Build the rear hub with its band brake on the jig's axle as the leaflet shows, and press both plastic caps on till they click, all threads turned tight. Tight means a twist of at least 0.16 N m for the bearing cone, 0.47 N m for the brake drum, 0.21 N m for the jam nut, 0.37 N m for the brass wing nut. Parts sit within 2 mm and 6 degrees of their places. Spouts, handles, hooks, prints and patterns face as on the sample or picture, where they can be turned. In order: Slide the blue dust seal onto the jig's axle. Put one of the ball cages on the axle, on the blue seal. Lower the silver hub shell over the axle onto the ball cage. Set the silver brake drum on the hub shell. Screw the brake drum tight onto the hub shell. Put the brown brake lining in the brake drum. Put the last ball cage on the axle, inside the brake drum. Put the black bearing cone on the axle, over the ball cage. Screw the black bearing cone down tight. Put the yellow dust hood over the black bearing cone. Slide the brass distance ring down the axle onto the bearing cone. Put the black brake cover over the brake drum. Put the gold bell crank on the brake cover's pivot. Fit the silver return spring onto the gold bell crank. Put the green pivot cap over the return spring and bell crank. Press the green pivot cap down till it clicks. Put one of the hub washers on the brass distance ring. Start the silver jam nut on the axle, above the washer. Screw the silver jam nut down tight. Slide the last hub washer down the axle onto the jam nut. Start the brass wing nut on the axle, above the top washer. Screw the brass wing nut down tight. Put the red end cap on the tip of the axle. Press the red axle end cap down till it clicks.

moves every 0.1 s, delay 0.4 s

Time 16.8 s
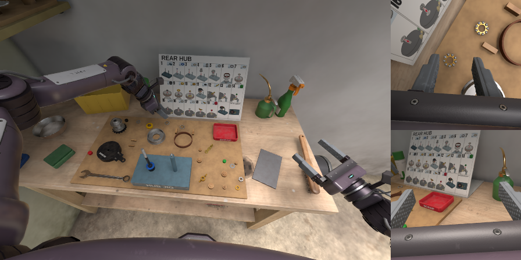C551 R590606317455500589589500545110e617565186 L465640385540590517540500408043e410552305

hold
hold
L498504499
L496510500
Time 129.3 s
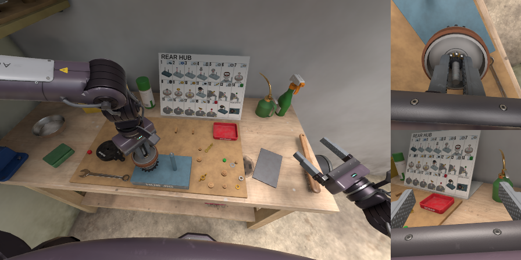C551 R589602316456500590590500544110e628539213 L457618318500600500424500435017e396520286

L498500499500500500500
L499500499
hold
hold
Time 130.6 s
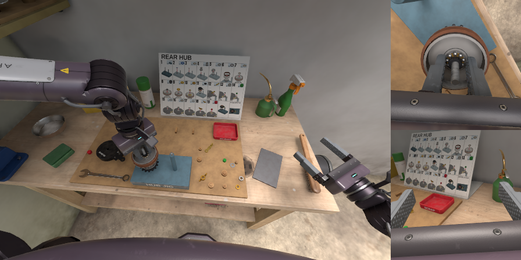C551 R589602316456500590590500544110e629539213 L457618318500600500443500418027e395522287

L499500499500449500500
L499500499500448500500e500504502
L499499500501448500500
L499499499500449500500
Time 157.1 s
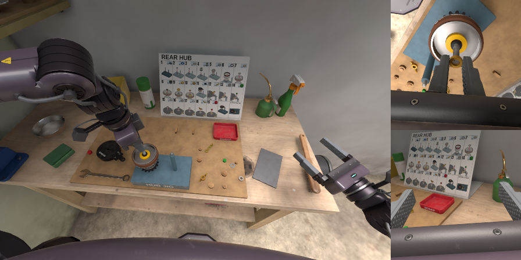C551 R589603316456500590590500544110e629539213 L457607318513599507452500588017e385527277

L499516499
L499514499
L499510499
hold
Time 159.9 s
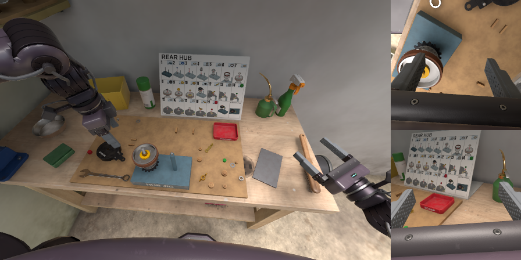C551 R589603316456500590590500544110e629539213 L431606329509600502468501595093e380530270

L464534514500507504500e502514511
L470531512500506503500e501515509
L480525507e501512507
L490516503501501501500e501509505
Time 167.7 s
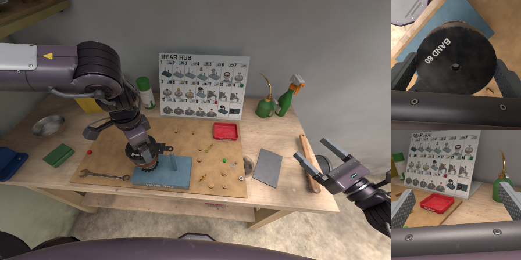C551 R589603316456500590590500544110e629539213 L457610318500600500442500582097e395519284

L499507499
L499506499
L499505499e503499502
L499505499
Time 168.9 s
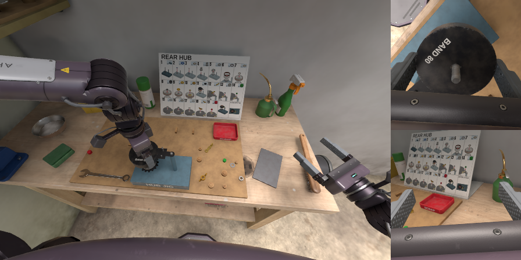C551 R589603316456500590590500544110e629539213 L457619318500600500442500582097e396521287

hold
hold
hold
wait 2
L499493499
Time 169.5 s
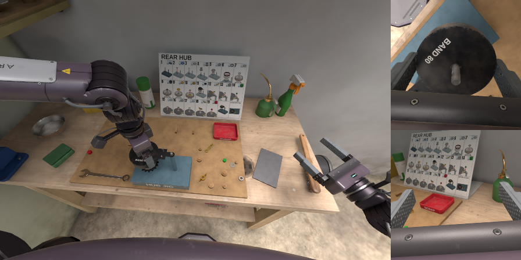C551 R589603316456500590590500544110e629539213 L457619318500600500442500582106e396521287

L499486499
L499479499
L501474499500500500460
L508475503500500500460
L517481508500500500460e517486507
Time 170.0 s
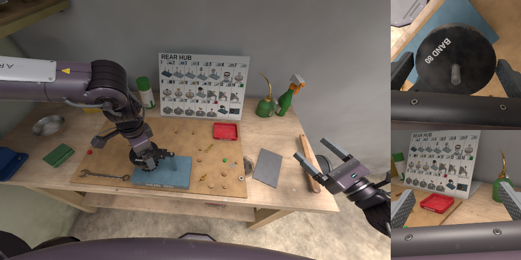C551 R589603316456500590590500544110e629539213 L457617318500600500442500582108e395520286

L529494515500498500500e530488519
L540505520500497500460e539495528
L544512521500496500460e543502531
L544515521500495499462e544506528
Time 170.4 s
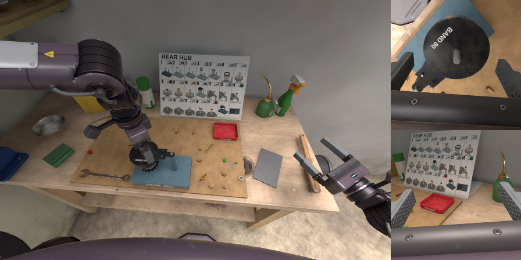C551 R589602316456500590590500544110e629539214 L460607319500600500442500582101e399516286

L542515521500495499500e544508525
L541515521501495499500e544511522
L541516521501495499500e546513519
L541518521501495500500
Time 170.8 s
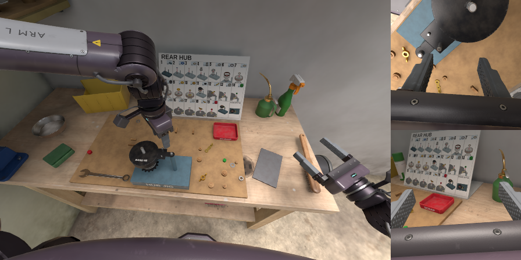C551 R589603316456500590590500544110e628539213 L477609328499600500438500579044e417515298

L541520520501495500500
L539523519501495499500
L535528518501495499500
L530532517500495500500
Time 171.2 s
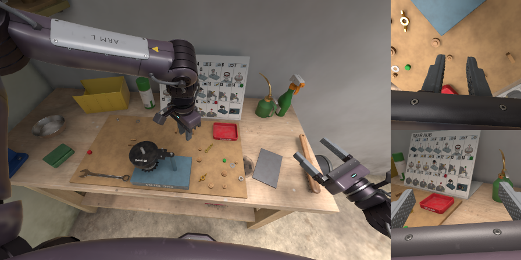C551 R589603316456500590590500544110e628539213 L496617338500600499432500573027e437521306

L523535512500496500500
L515535508501497499500e525527501
L506528504e516519500
L500517501
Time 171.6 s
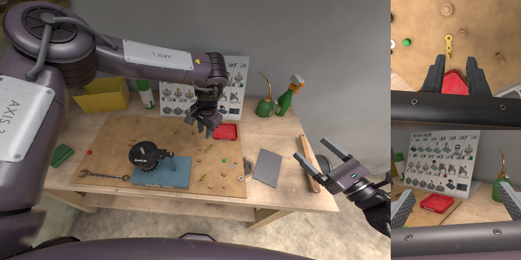C551 R588603316456500590590500544110e628539213 L513628346500600500427500568027e456532310

L498507500
hold
hold
hold
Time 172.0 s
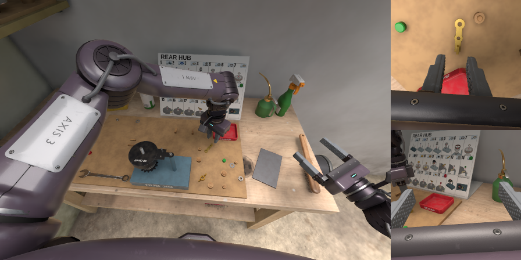C551 R588603316456500590590500544110e628539213 L519642349500600499424500565027e462540310

hold
L498499498
hold
hold
hold
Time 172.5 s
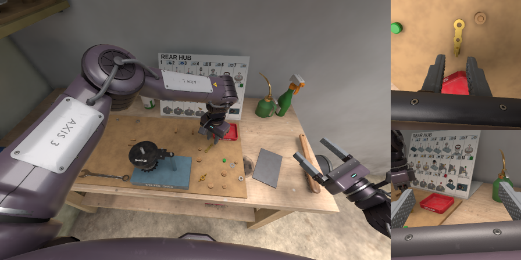C551 R588603316456500590590500544110e628539213 L519643350500600500424500565027e463541310

L499506499500499500500
L498513499
L498518500
L498519500e504520501
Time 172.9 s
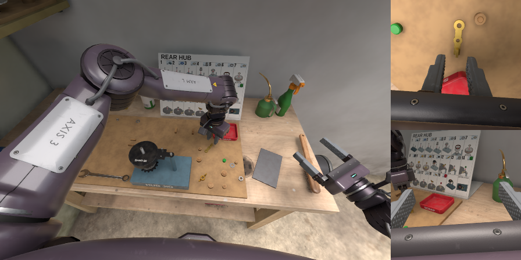C551 R588603316456500590590500544110e628539213 L519643349500600500424500565027e462541310

L499514499e503518501
L498509499
L499504499
L499501498
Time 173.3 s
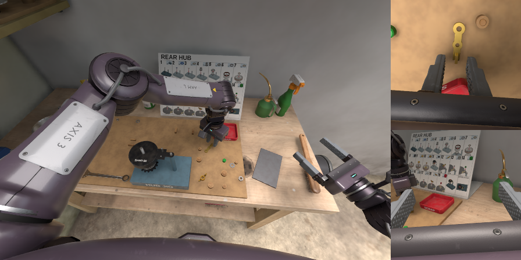C551 R588603316456500590590500544110e628539213 L519650350500600500424500565027e463547311

hold
hold
L498499499500500500480
hold
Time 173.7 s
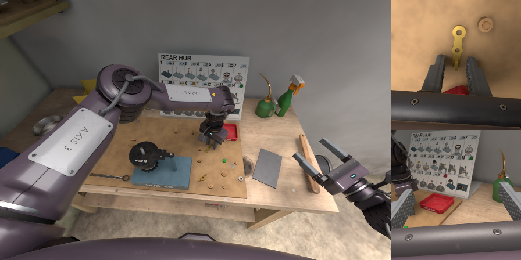C551 R588603316456500590590500544110e628539213 L519654350500600500424500565027e464550311

L499500499
hold
hold
hold
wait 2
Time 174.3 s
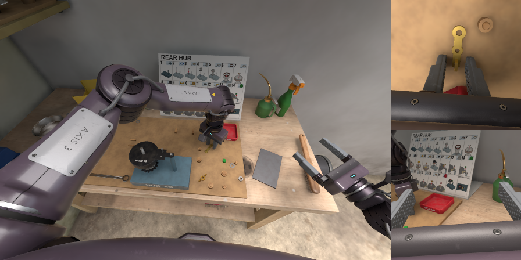C551 R588603316456500590590500544110e628539213 L519654350500600500424500565010e464550311

L498492499500500500497
L498484499500501500500
L497472497501508500500
L494462493500517500500
L490460491500526500500e489466497
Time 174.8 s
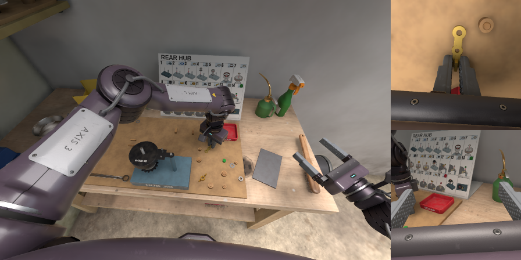C551 R588603316456500590590500544110e628539213 L519653349500600500424500565009e463549311

L488464489500532500500e489466495
L485468486500535500500e486468494
L483471484500536500500e484468492
L480474481500535500500
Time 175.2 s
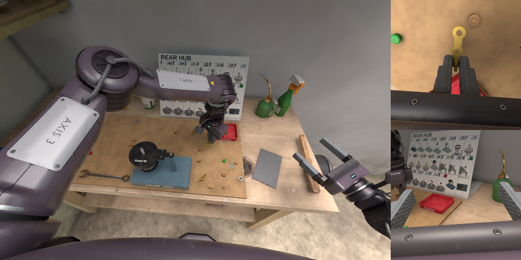C551 R588603316456500590590500544110e628539213 L517638348500600500442500581009e458537310

L479476480500535500500
L477479479499536501500
L476481478499536501500
L475483477500535500500e479475485
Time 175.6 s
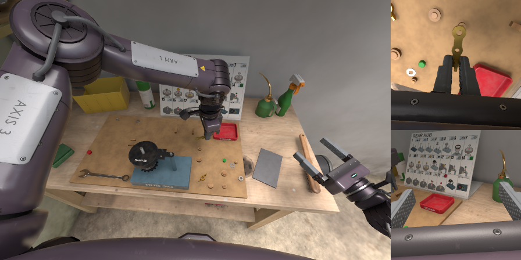C551 R588602316456500590590500544110e628539213 L510625341500600501491499600009e449522307

L475485476500535500500e479476483
L474486475500536500500e479479483
L474487476500536500500e478481482
L474487476500535500500e475488484
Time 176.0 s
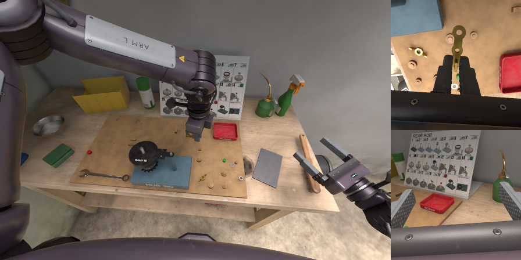C551 R588603316456500590590500544110e628539213 L500617332500600501544499590009e439511301

L474487476499535500500e472494485
L474488476499536500500e472494484
L473489475500535500500e470498485
L472490474500530500500e467503486
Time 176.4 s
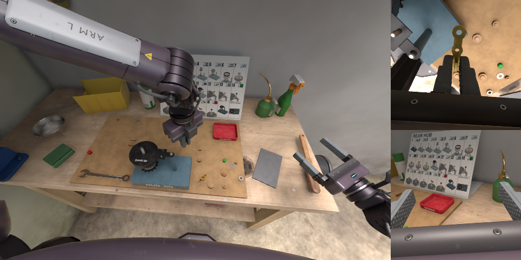C551 R589603316456500590590500544110e628539213 L489611322500600501584499554009e428503293

L473493474500523500500e466509487
L480499481500514500500e476512494
L488504489e487511501
L495504495e496506503
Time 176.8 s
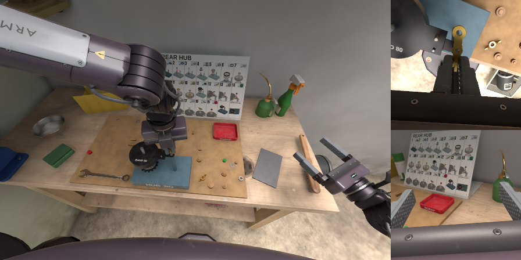C551 R589603316456500590590500544110e628539213 L478606311501600500600499506009e414502286

L498501498500500501500
hold
hold
L499501503
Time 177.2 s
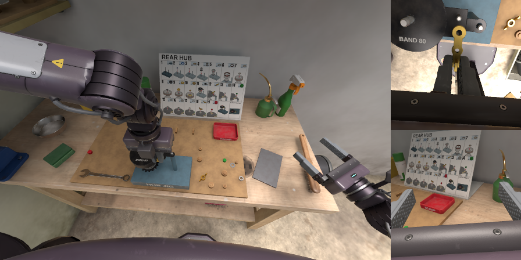C551 R589603316456500590590500544110e629539214 L472607306501600500600499493009e406506285

L499503507
L499504507
L499504505
L500505502
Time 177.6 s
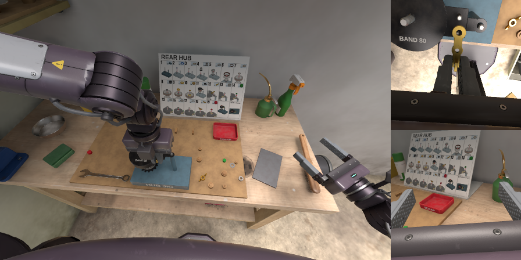C551 R589603316456500590590500544110e629539214 L472607307500600500600500493009e406506285

L499505500
L499505499
L499505499
L499505499
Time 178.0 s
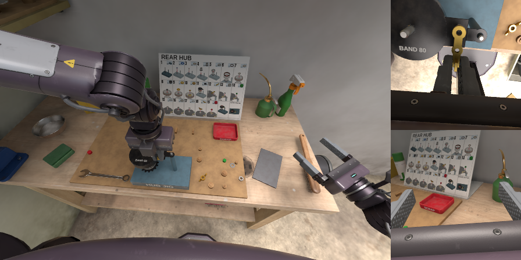C551 R589603316456500590590500544110e629539213 L472609309500600500600500493009e408507286

L499505499
L499505499
L498505499e498508505
L498505499e497511506
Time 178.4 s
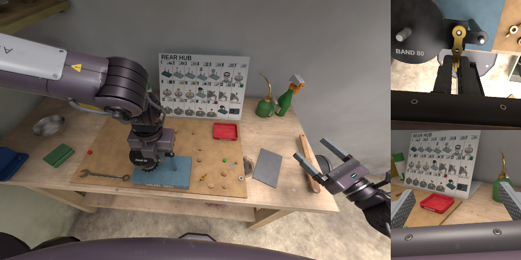C551 R589603316456500590590500544110e629539213 L472612309500600500600500493009e408508288

L499505499e498509506
L499503499
hold
hold
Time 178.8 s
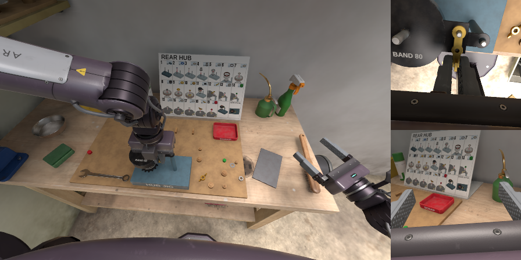C551 R589603316456500590590500544110e628539213 L472614309500600500600500493009e407511290

L499500499500501500511
hold
hold
hold
hold
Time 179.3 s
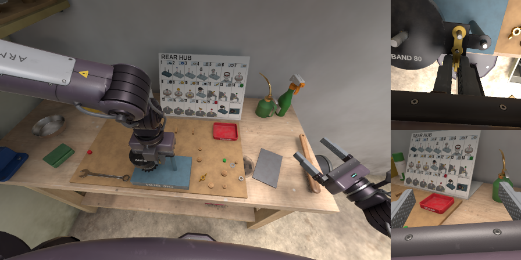C551 R589603316456500590590500544110e628539213 L472615309500600500600500493009e407512291

hold
hold
hold
L499493498
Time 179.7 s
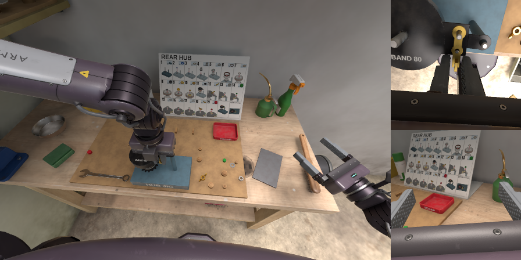C551 R589603316456500590590500544110e629539213 L472615309500600500600500492020e407512291

L498485499500500500505
L496474502500499499500
L491468508500498499500
L480472520501496500500
L470480531502493500500
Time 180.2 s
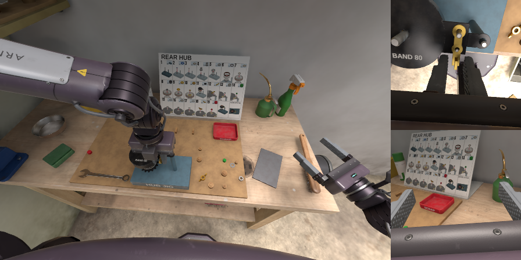C551 R589603316456500590590500544110e628539213 L472612309500600500600500492020e407511289

L464490538503490500500e488501489
L463498540504488501500
L463504540505487501500
L464509538504487501500
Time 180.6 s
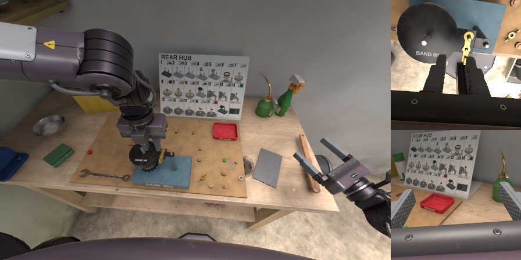C551 R589603316456500590590500544110e628539214 L465600318501600502600499499025e400509283

L464514537504487501500
L464517537505487502500e495518510
L465520537505487502500e496521513
L465522536504487502500e498523514
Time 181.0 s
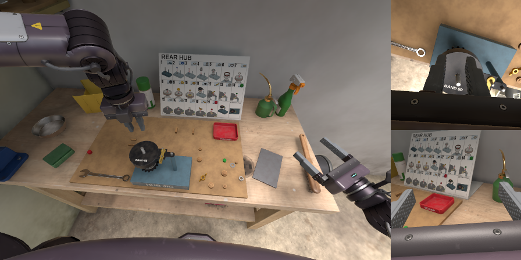C551 R589603316456500590590500544110e629539213 L449602336500600507598499518025e397512281

L466524536504487502500e501522515
L467525535505487502500e502524516
L468526534505487502500e505521516
L468526534504487502500e508524518
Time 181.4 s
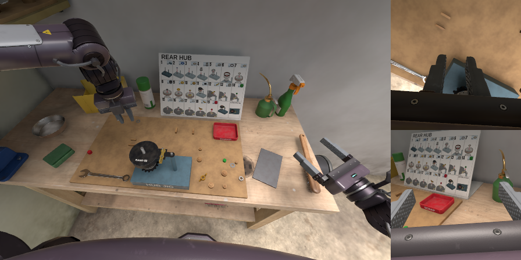C551 R589603316456500590590500544110e629539213 L434610352495599512593500537025e395521286

L468526534504487502500e511525519
L468527534504487503500e514525519
L469527534504488503500e519528522
L470528533504488503500
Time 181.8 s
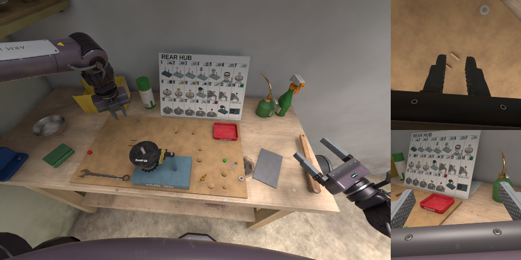C551 R589603316456500590590500544110e629539213 L419621368489598516584500554025e397531292

L473529530503491502500
L477527525502494501500
L486521516
L494515508e517522507
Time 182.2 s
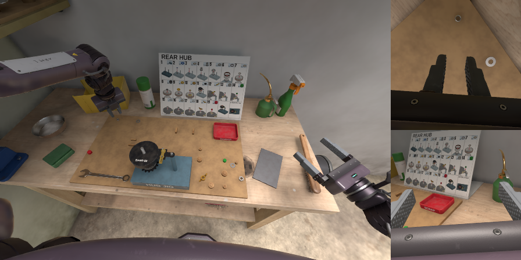C551 R589603316456500590590500544110e629539213 L405634383482597518572500569025e404542301

L498507502
L500502499
hold
hold
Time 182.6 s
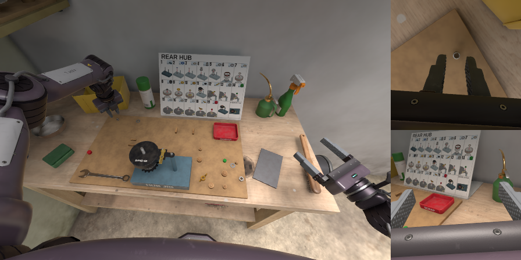C551 R589603316456500590590500544110e629539212 L398643390480596518568500573025e413552306

hold
hold
L500500498
L501500498
hold
